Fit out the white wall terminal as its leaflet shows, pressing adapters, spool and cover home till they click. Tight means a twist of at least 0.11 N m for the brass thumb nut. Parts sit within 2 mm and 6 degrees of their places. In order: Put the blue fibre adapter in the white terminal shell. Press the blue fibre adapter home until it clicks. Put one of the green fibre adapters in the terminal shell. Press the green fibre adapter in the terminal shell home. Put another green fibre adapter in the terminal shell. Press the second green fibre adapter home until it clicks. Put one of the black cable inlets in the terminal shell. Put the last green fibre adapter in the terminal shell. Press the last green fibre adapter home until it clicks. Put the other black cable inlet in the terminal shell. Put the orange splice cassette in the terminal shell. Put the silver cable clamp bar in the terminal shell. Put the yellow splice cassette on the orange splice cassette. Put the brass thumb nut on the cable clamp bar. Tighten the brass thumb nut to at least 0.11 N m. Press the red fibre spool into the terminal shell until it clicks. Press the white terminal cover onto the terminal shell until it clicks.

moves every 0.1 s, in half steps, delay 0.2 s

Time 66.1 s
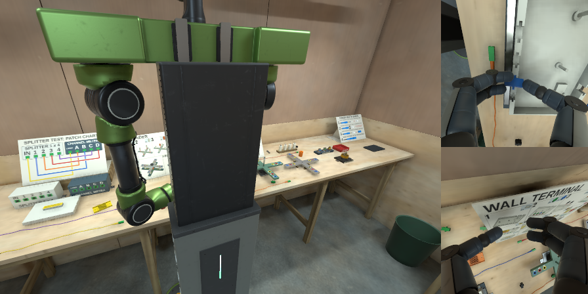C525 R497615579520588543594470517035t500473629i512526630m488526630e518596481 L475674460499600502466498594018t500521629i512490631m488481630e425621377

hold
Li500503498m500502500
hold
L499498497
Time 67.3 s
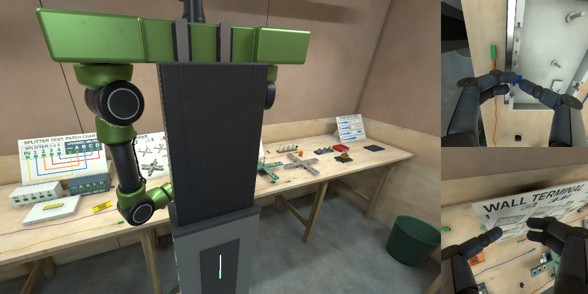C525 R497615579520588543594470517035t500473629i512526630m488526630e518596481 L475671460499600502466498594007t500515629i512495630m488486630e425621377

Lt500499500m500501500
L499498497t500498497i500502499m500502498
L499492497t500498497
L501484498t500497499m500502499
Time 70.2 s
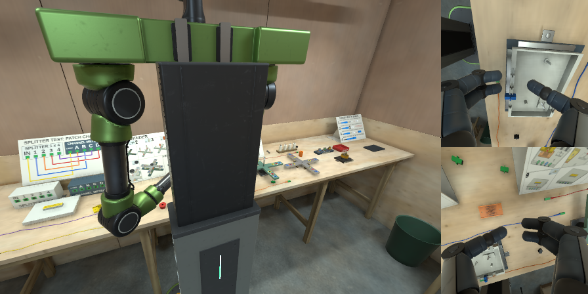C525 R485637527510597521595484528021t500480629i512519630m488519630e521617445 L456663453501600501467499594037t500528629i512474630m488474631e416619362

R471552367485496505500 L453500482
R473552368485496505500 L454500480
R473552368487498506500 L454500480
R477552367487498506500 L456500481
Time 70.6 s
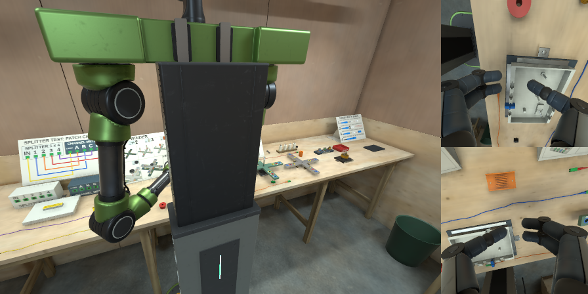C525 R481645508508599514595488530021t500480629i512519630m488519630e524620432 L449663450501600501467499594037t500528629i512474630m488474631e415618357

R482554367488498508500 L456502481501498503500
R486554367489496511500 L458504482
R491556366491496514500 L458508480
R496554368490496515500 L458514480
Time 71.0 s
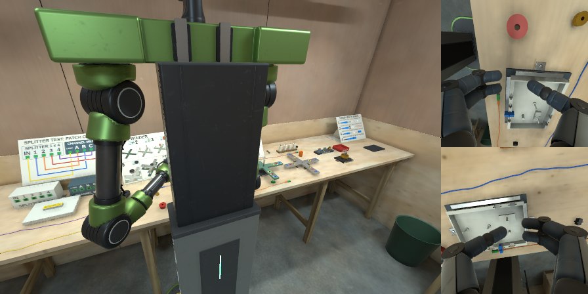C525 R476654486505600507594493532021t500480629i512519630m488519630e531621416 L441663447501600501466499594037t500528629i512474630m488474631e415616350

R501546389489498513500 L464518482501500503500
R502536415489498511500 L471518485
R502522449 L482514491
R501510475496500505500
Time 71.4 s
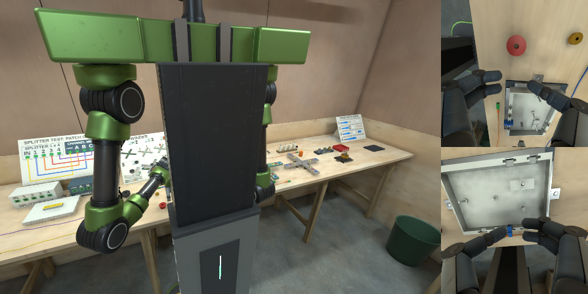C525 R475663463497600500594503534021t500480629i512519630m488519630e543618399 L434666444500600502466498594037t500528629i512474630m488474631e417614343

hold
hold
hold
hold
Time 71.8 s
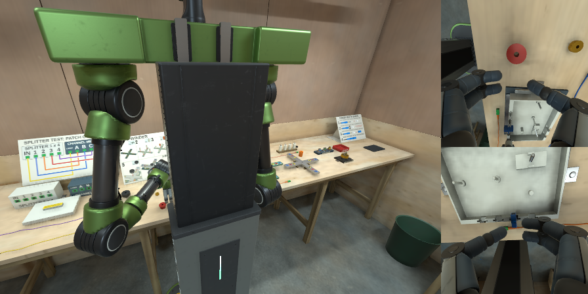C525 R475665459494600498594506534021t500480629i512519630m488519630e545617396 L432667443499600502466498594037t500528629i512474630m488474631e417613342

hold
R502500501
L501498503
hold
R500500500
L502500501
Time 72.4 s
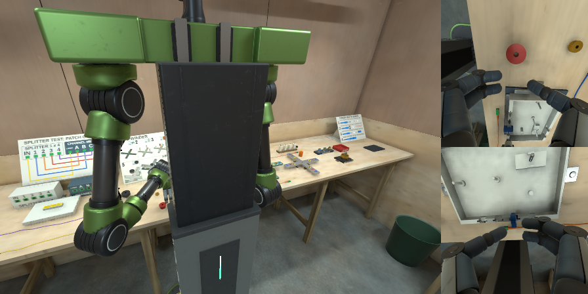C525 R475665459494600498594506534021t500480629i512519630m488519630e545617396 L432667444499600502466498594037t500528629i512474630m488474631e417613342

R500500500
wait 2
R498512495t500501500i500499500m500499500
R495524492t500504498i500497499m500497499
R497532492500498500500t500501500i500499500m500499500
R498532495
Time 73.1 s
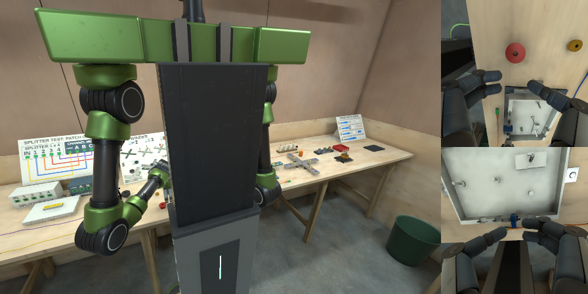C525 R475666459494600498594506534021t500481629i512518630m488518630e545617396 L432667444499600502466498594037t500528629i512474630m488474631e417613343

R501528498i500501501m500501501
R501522498t500499501
R500516500
hold
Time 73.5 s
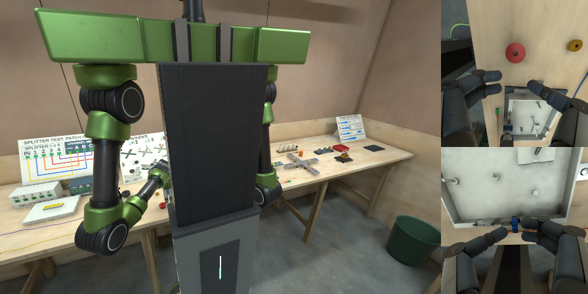C525 R475671458494600498593506535019t500481629i512517630m488518630e546617396 L432667444499600502466498594037t500528629i512474630m488474631e417613343

hold
hold
hold
hold
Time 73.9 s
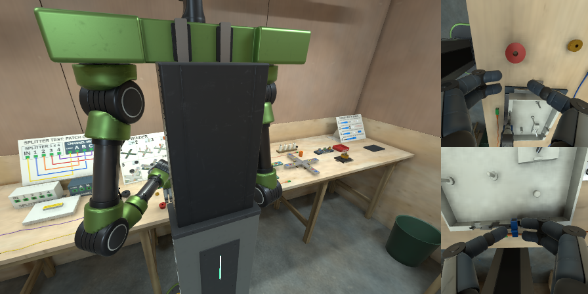C525 R475673458494600498593506535020t500481629i512518631m488518631e546617396 L432667444499600502466498594037t500528629i512474630m488474631e417613343

R501500498t500504500i500496500m500496500
Rt500505500i500495500m500495500
Rt500505500i500495500m500495500
R500500500t500505500i500495500m500495500
Rt500505500i500495500m500495500
Rt500505500i500495500m500495500
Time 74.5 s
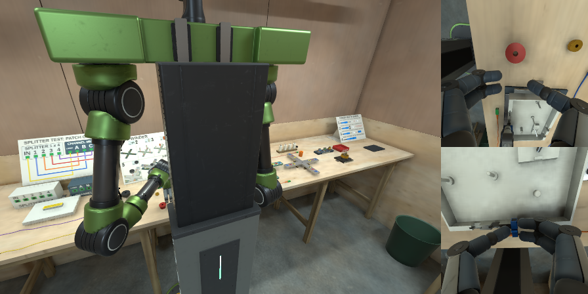C525 R475673458494600498593506535009t500487630i512513631m488513631e546617396 L432667444499600502466498594037t500528629i512474630m488474631e417613343

Rt500501499i500499499m500499499
Rt500502498i500498498m500499498
hold
R501498498i500499499
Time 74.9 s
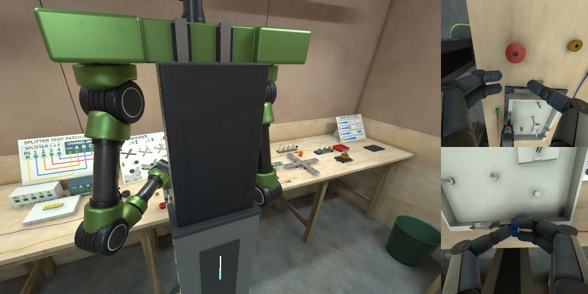C525 R475673458494600498593506535006t500488630i512511631m488511631e546617396 L432667444499600502466498594037t500528629i512474630m488474631e417613343

R501494498
R501488498
R500484500
R500480500
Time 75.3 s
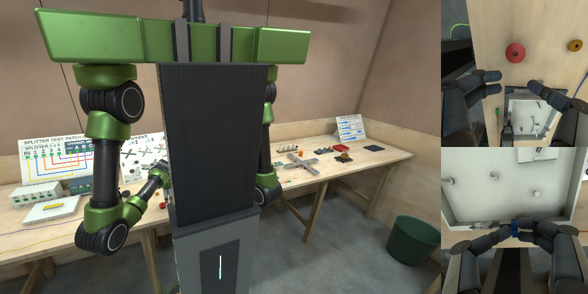C525 R475672458494600498593506535006t500488629i512512631m488512630e546617396 L432667444499600502466498594037t500528629i512474630m488474631e417613343

R500476500
R501470498
R501466498
R501466498
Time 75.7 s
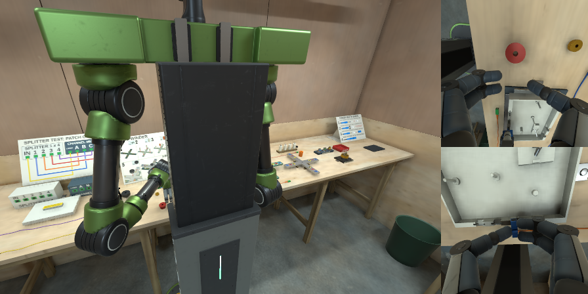C525 R475669458494600498593506535006t500488629i512512631m488512630e546617396 L432667444499600502466498594037t500528629i512474630m488474631e417613343

R501470498
R500478500
hold
hold
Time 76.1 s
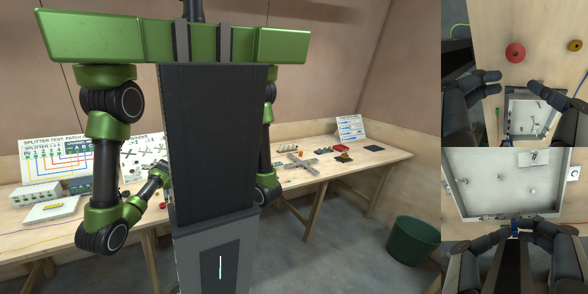C525 R475664458494600498593506535006t500488629i512512631m488512630e546617397 L432667444499600502466498594037t500528629i512474630m488474631e417613343

hold
hold
R514498520501504498500i500497499 L517486506
R529498543500508496500 L536476513
R548498572498512495500 L557474524498500499500
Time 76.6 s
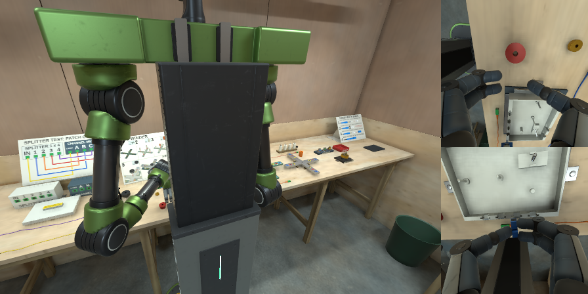C525 R475663458494600498593506535006t500488629i512512631m488512630e545617397 L432667444499600502466498594037t500528629i512474630m488474631e417613343

R560498589498514495500 L572482529
R570496599498516493500 L581490535
R575496601498518493500 L587494535499500497500
R583498598500518496500 L589498536
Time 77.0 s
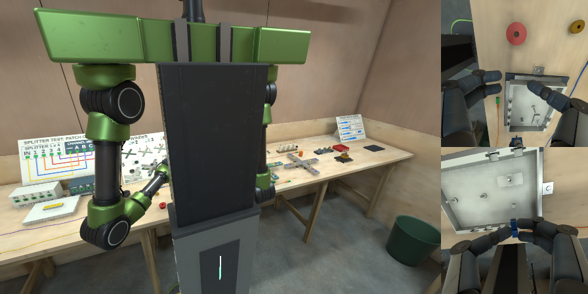C525 R484663472497600497596504528005t500488629i512511631m488512630e538619401 L443663448499600501466499594037t500528629i512474630m488474631e415617353

R587502593501520498500 L590500534499500497500
R590516583504520501500 L586512533
R588532572505520504500 L580522530498498499500
R574542554505516504500 L564530524
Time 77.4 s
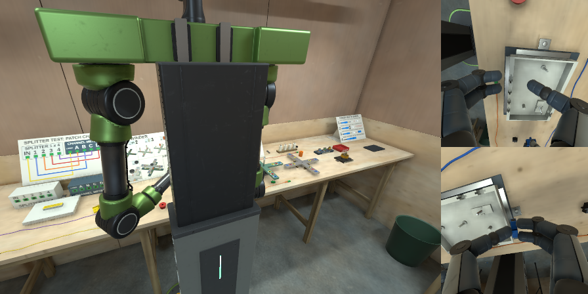C525 R495663486497600497598503518005t500488629i512511631m488512630e533620407 L456664454500600501466499594037t500528629i512474630m488474631e417619362

R553542535505512504500 L547530516500500500500
R530530518 L525522507
hold
hold
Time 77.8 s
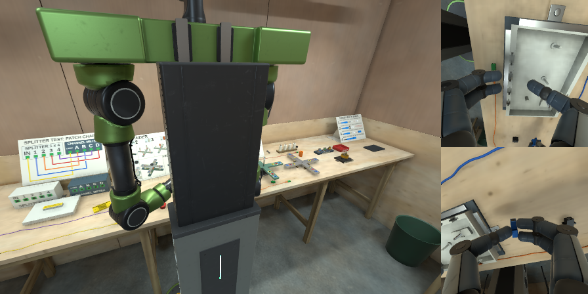C525 R507670495494600499599506509005t500488629i512511631m488512630e530621411 L467669458500600500465500594037t500528629i512474630m488474631e422621372

L501500498
hold
hold
R499518497
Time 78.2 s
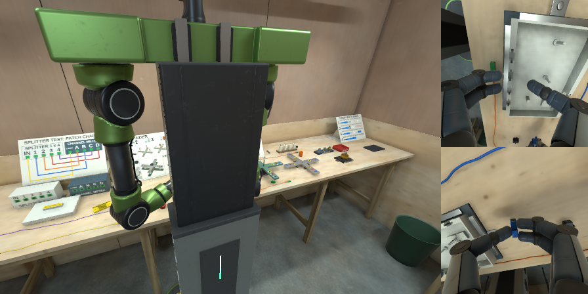C525 R508671496494600500599506509005t500488629i512511631m488512630e530621411 L467669458500600500466500594037t500528629i512474630m488474631e422621372

R499534497
R499542497
R499538497
R499528497
R501518498t500501500m500499500
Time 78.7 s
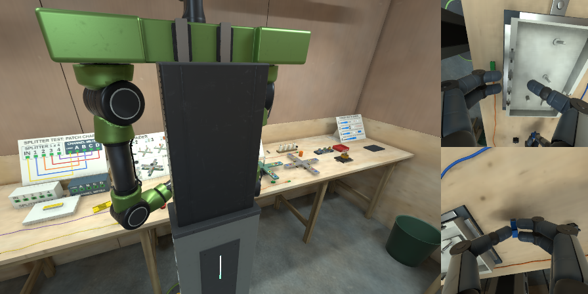C525 R508675496494600500599506509005t500488629i512511631m488512630e530621411 L467669458500600500466500594037t500528629i512474630m488474631e422621372

Ri500499500
Rt500499500i500501500m500501500
Rt500498500i500502500m500502500
Rt500496500i500504500m500504500
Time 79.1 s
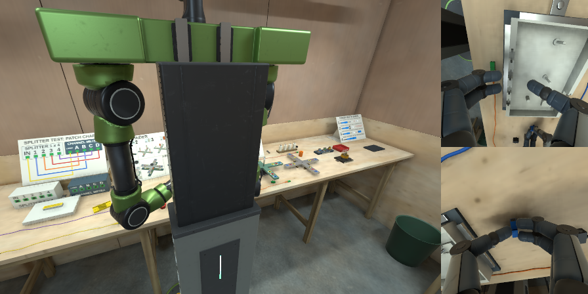C525 R508679496494600500599506509006t500488629i512511631m488512631e530621411 L467669458500600500466500594037t500528629i512474630m488474631e422621372

Rt500495500i500505500m500505500
Rt500490500i500510500m500509500
hold
hold
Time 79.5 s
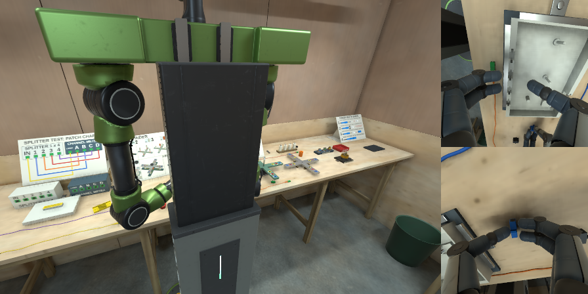C525 R508679496494600500599506509013t500484629i512514631m488515631e530621411 L467669458500600500466500594037t500528629i512474630m488474631e422621372

hold
R501500498
R507502498
R515504499
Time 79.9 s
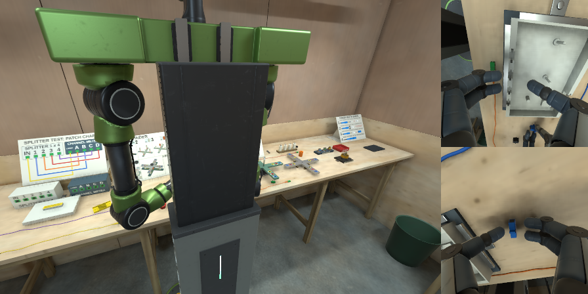C525 R508679496494600500599506509029t500476629i512522631m488522631e530621411 L467669458500600500466500594037t500528629i512474630m488474631e422621372

R520502499
R522502500
R522500500
R519498501
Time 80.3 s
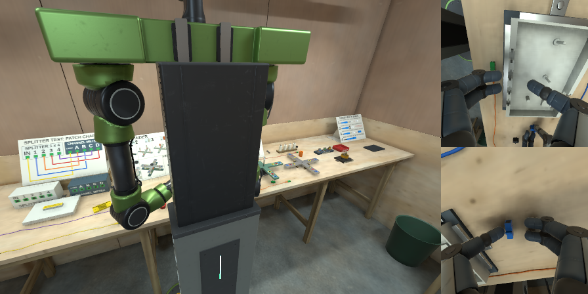C525 R509680496494600500599506509029t500476629i512523631m488523631e530621411 L467669458500600500466500594037t500528629i512474630m488474631e422621372

R511490500
R503478499500500500500
R494456498
R493440497
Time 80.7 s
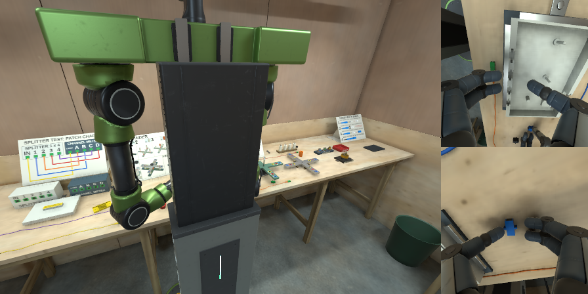C525 R513679496494600500599506509029t500476629i512523631m488523631e530621412 L467669458500600500466500594037t500528629i512474630m488474631e422621372

R493448497
hold
R499488497
hold
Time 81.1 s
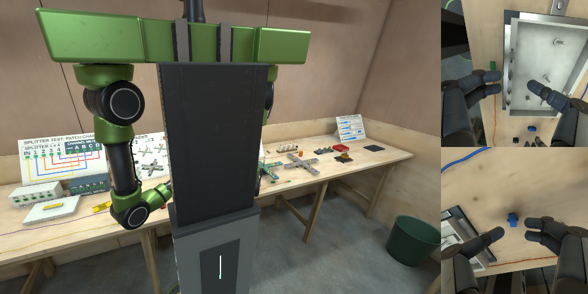C525 R512672496494600500599506509029t500476629i512523631m488523631e530621412 L467669458500600500466500594037t500528629i512474630m488474631e422621372

hold
hold
L499512497
L499526497
L498534499
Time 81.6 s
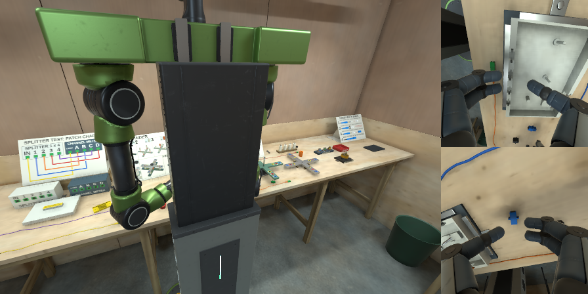C525 R511670496494600500599506509029t500476629i512523631m488523631e530621412 L467669458500600500466500594037t500528629i512474630m488474631e422621372

L497534501
L499526504
L498518506
L498508506
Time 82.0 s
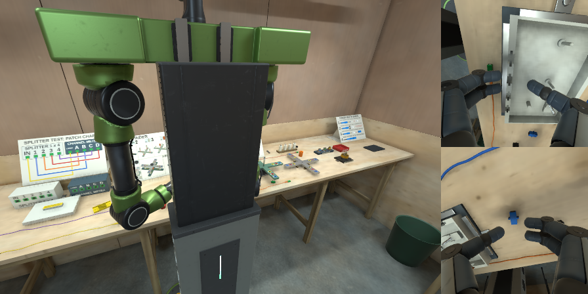C525 R511670496494600500599506509029t500476629i512523631m488523631e530621412 L467674458500600500466500594037t500528629i512474630m488474631e422621372

L496504505
L497500503
hold
L499498502
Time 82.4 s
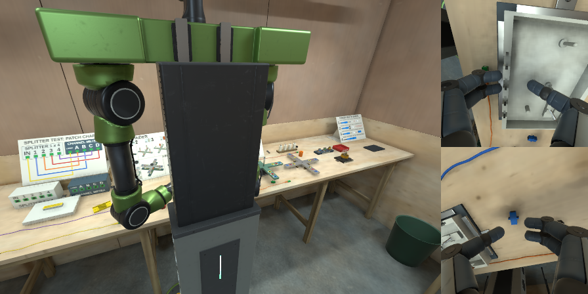C525 R511670496494600500599506509029t500476629i512523631m488523631e530621412 L466676460500600500466500594037t500528629i512474630m488474631e422621373

hold
hold
hold
L500500500
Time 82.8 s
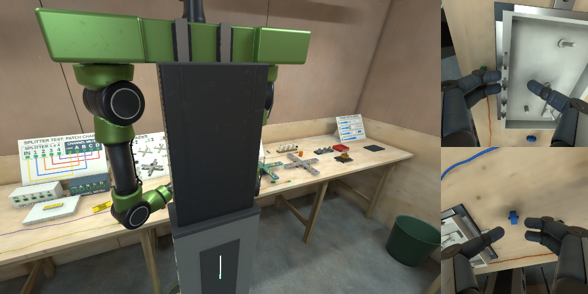C525 R511670496494600500599506509029t500476629i512523631m488523631e530621412 L466676460500600500466500594037t500528629i512473630m488474631e422621373

hold
L500502500
L498504499
L498506499
L499506497
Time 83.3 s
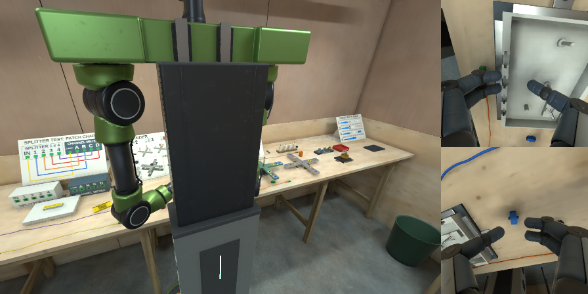C525 R511670496494600500599506509029t500476629i512523631m488523631e530621412 L466677460500600500466500594038t500528629i512473630m488473631e423621373

hold
hold
hold
Li500501501
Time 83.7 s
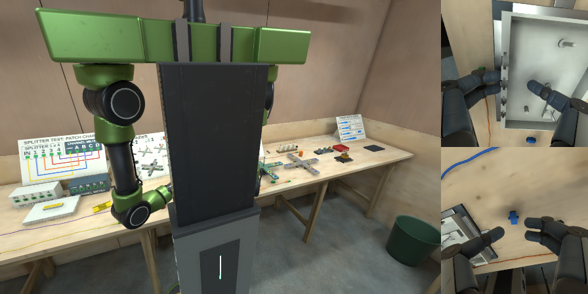C525 R511670496494600500599506509029t500476629i512523631m488523631e530621412 L466677460500600500466500594038t500528629i512473630m488473631e423621373

Lm500501499
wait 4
Li500501499
hold
hold
Rt500497500i500503500m500503500 L500498494
L502496490
Rm500503500 L502488488
L503476486i500499500m500500501
L504456491
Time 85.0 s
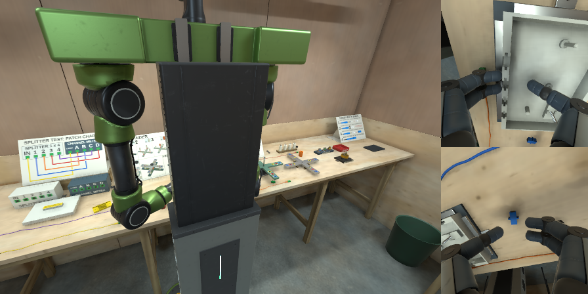C525 R511670496494600500599506509034t500474629i512525631m488525631e530621412 L466677460500600500466500594037t500528629i512474630m488474630e422621372

R504494501 L504442500t500499500i500501500
R520472516504502500500 L518436532496506494500i500501500
R541450533509502499500 L534442568493512489500
R559444548513504500500 L556460596492516488500
